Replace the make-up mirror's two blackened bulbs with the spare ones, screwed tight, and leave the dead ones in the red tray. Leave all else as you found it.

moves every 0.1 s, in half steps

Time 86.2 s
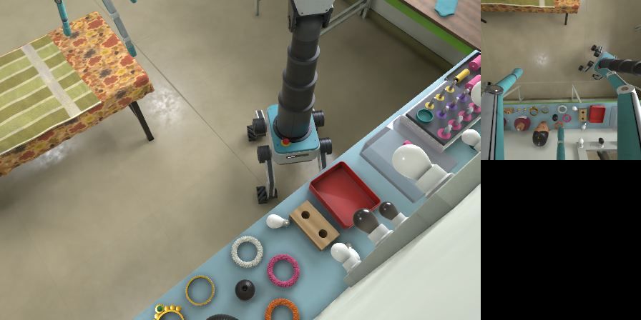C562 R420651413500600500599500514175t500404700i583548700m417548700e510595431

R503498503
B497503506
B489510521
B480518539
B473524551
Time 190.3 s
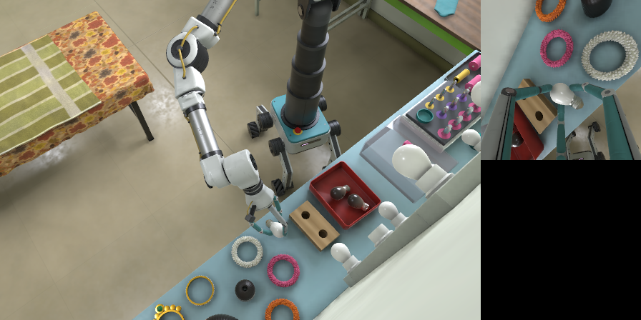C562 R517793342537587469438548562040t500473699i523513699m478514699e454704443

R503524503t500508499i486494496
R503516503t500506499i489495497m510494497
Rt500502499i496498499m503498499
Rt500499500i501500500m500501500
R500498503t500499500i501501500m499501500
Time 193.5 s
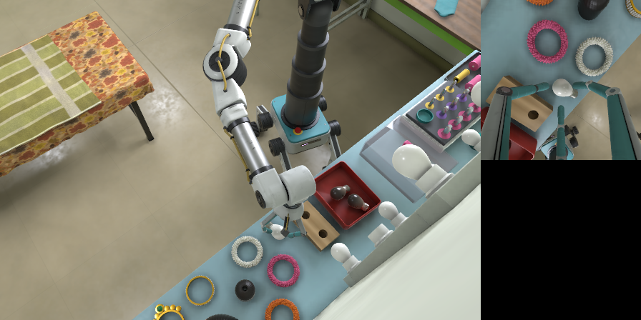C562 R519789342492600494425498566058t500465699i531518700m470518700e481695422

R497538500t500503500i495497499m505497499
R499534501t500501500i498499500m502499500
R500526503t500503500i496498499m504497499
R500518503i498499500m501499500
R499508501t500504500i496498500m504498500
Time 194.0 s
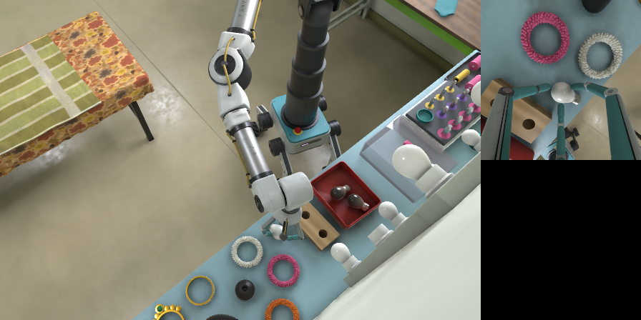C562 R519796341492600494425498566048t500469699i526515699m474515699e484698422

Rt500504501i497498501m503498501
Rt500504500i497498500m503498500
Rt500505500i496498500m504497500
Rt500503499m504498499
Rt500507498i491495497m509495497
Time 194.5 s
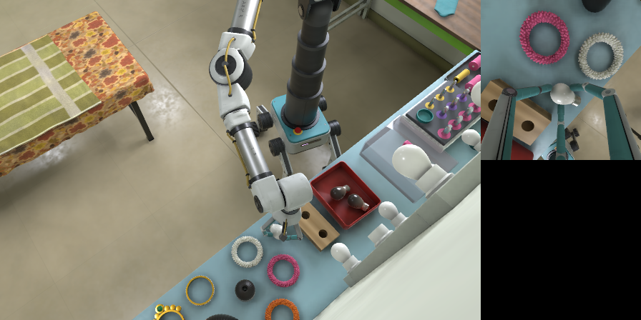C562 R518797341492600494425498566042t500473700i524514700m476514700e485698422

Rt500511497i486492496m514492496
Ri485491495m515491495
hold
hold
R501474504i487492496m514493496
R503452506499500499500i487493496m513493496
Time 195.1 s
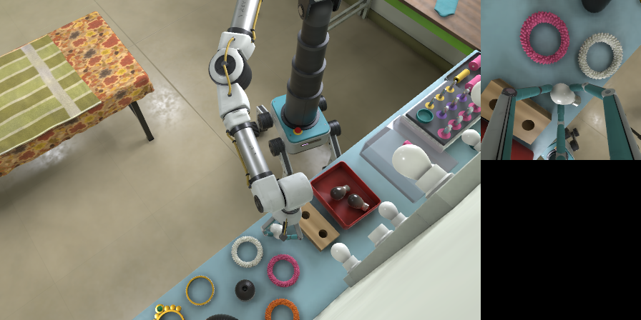C562 R519795341492600494425498566039t500474699i523513699m477513699e484698422

R507438510496496490500
R509440517493492479500
R513448524487488462500t500509498
R517452528481484448500
R520458534475480437500
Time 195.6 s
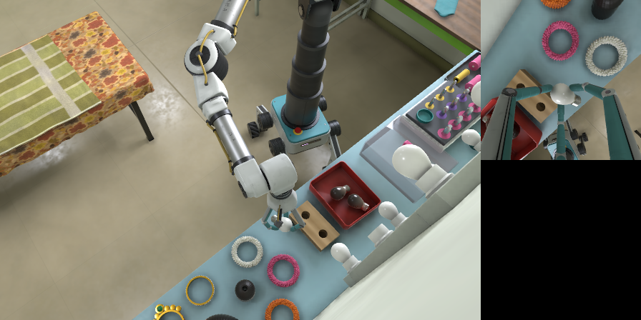C562 R523784344516598486422521559040t500474699i523513699m477513699e468696429

R523462537471478432500
R524470535468476430500
R526476534467478428500
R527484532464480428500
R526490531463482430500e485604601
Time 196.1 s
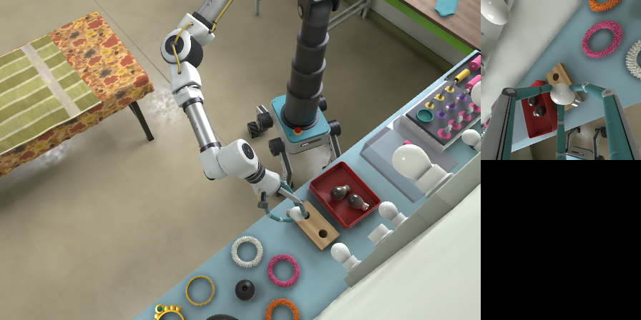C562 R532777351564572473437569536040t500474699i523513699m477513699e449705448

R524500530461484431500
R523508528463488435500
R520516525464492442500
R517522523470494451500
R514526517479496465500
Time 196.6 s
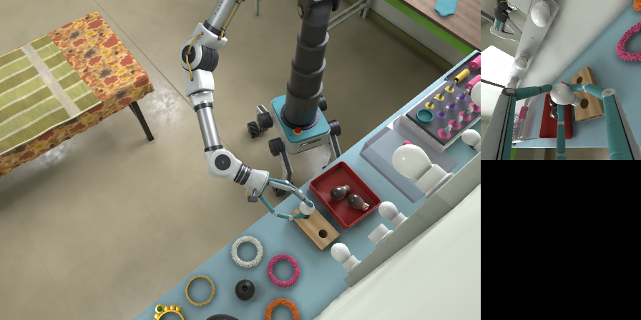C562 R538777355588534467468594513040t500474699i523513699m477513699e457729465

R513528513486498477500
R509518508491498489500m513494497
hold
R503500503499500499500
R501498501
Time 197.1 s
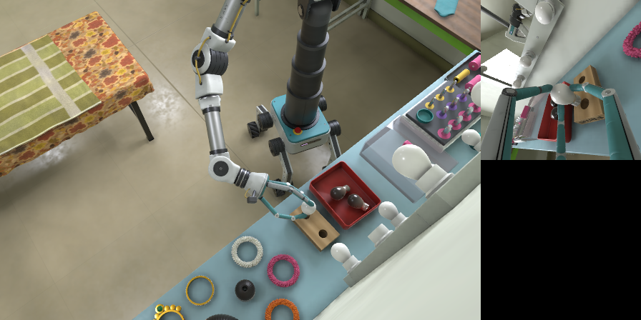C562 R539780356591523466478597506040t500474699i523513699m477514699e464735466

hold
hold
R500504503
R499512501500500503500
R499518501500500506500
R500522500
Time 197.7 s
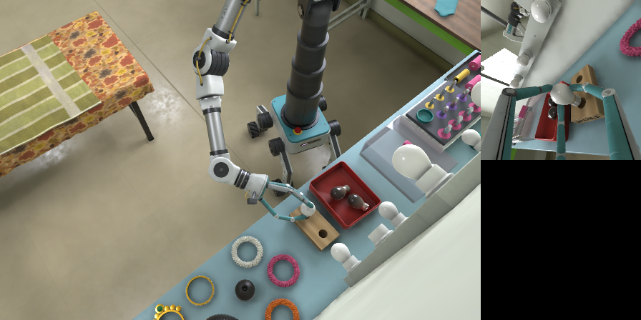C562 R539783356591524466477597506040t500474699i523513699m477514699e465735466

R501524501
R501526504
R501520504
R501516504
hold
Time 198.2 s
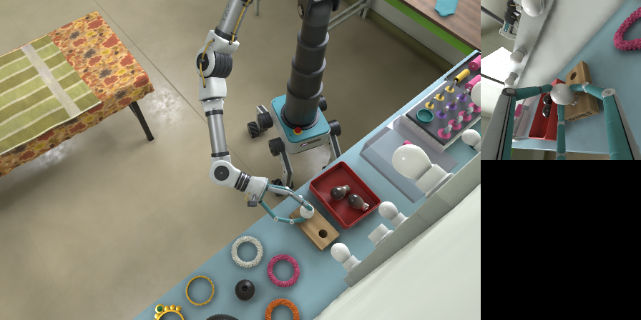C562 R539788356591525466476597506040t500474699i523513699m477514699e467736464

hold
R503498503499500501500
hold
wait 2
Rt500504499i493497498m507497498
Rt500501500i500500501m500500501
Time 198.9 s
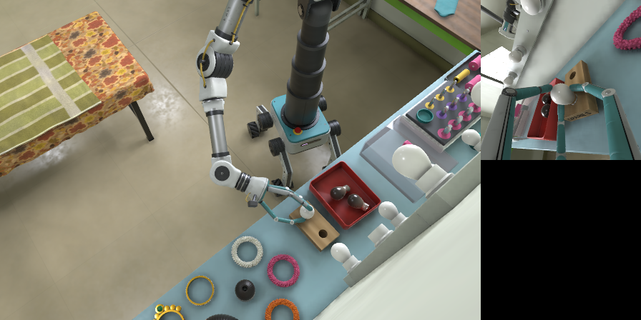C562 R539788356591525466475597506040t500474699i523514699m477514699e468736464

R500496503501500499500t500499500i501500500m499500500
R500494503503500500500t500498500i501500500m499500500
R503494503506500508500t500497500i501500499m499501499
R504492501511502517500t500497500i502501500m498501500
R504488501520504531500t500493500i506504500m493504500
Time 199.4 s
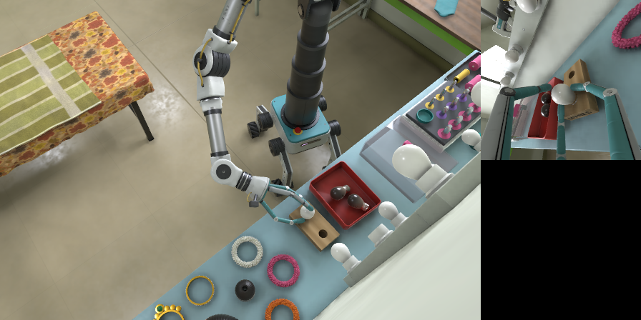C562 R539788356589532467470595510047t500470699i526515699m474516700e466735464

R507484501530506541500t500493500i506503500m494503500
R510482499536508552500
R511484500540510556500
R511484500541512561500
R511486500540516562500
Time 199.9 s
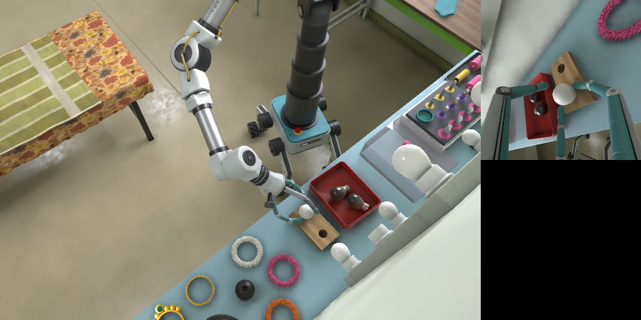C562 R541788356567570476439571536059t500464699i531518699m469518700e453716453

R513486498540518565500
R511488497539520569500
R511488494536522569500
R513488493532522568500
R513490496526520559500
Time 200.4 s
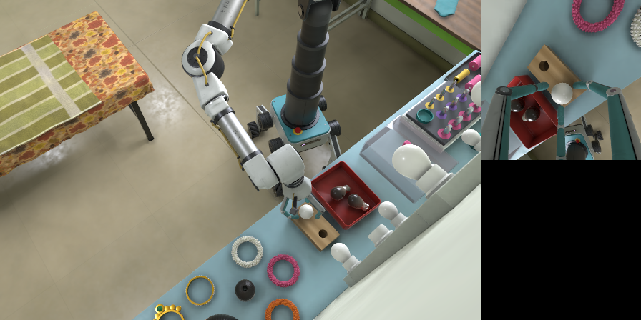C562 R540789356524597492423524560059t500464699i531518699m469518700e466700432

R511490497522518549500t500502500i498499500m502498500
R508494500516514538500t500503500i496498499m504497499
R508494500510510527500t500508499i490494498m511494498
R504496501506504517500t500503500i497498500m503498500
R503496503t500504501i497498501m503498501
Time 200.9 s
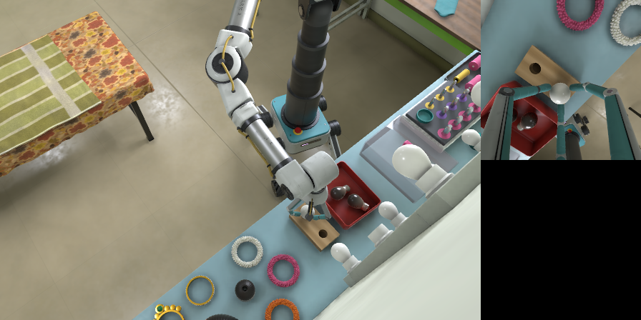C562 R540788355501600500426500567045t500469699i525514699m476514699e482696422

Rt500503501i498499501m502499501
Rt500505500m504498500
Rt500506500i496498500m504498500
Rt500504499i496497499m504497499
Rt500509497i487492496m512492496
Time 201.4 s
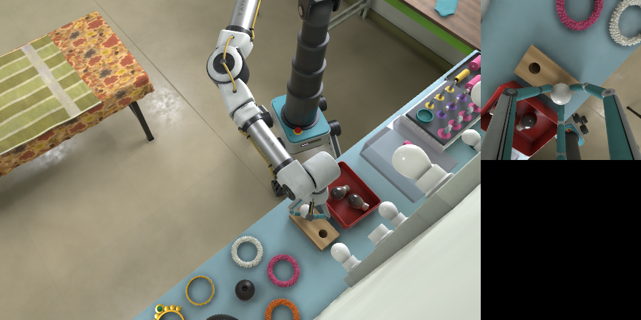C562 R540788356500600501426500567040t500473700i523514700m478513700e483696422

Rt500515495i480488493m520488493
Rt500516495i479487492m521488492
Ri480488493
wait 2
R501468501i480487493
R500438503
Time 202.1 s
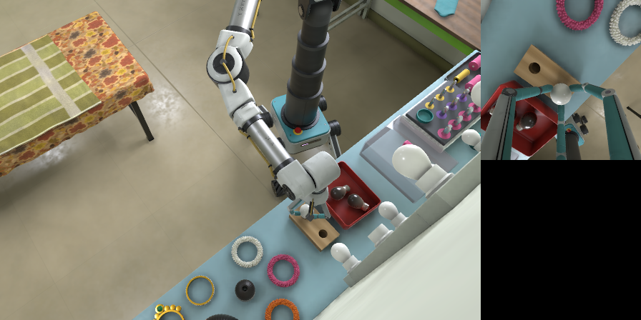C562 R540788356500600501426500567038t500475699i522513699m479513699e483696422

R500406500493498496500
R496392501487494490500
R491380497477488483500
R489374494469482478500
R489374492462478473500
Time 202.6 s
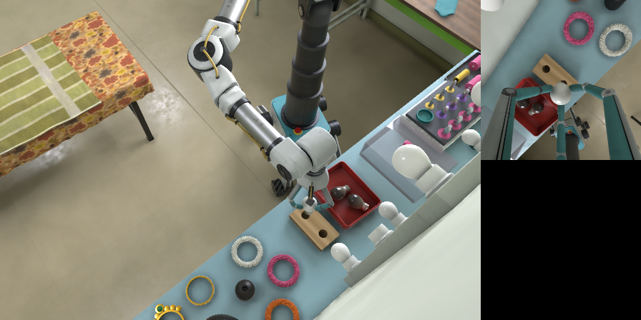C562 R539765354509599489422514562038t500475699i522513699m479513699e469688425

R489378492456476471500
R490384490453476471500
R491388489450476471500
R491390486449476472500
R493394484447478474500
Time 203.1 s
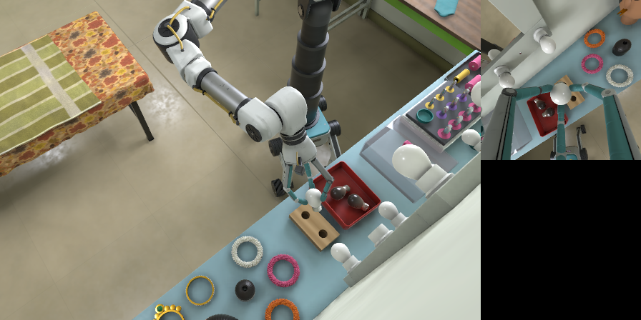C562 R539740349533586460420548536038t500475699i522513699m479513699e448681437

R494396483443478475500
R496398482442480476500
R498400479440482478500
R500402475440484478500
R503404472439486479500
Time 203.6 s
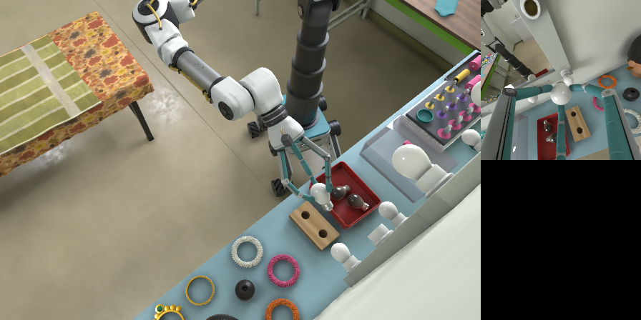C562 R539717342552556436427568500038t500475699i522513699m479513699e436677449

R505408469439488479500t500515496i479488493
R510414467440490481500
R514424469446492483500
R514438472456496488500
R520452477465498490500e516552496
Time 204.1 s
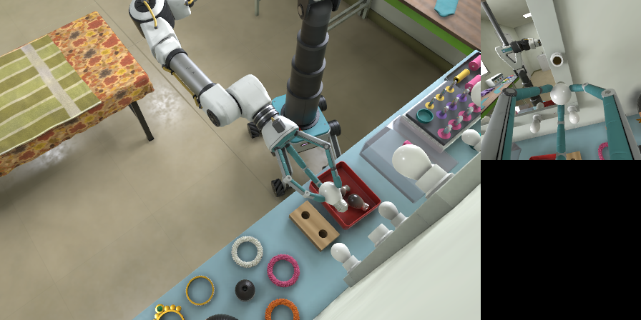C562 R540697333563519424437570466038t500475699i522513699m479513699e433677452

R522460480472498492500e528594500
R527466476474500492500e545630500
R522468469477502495500
R524474467482502496500
R522482474489502497500
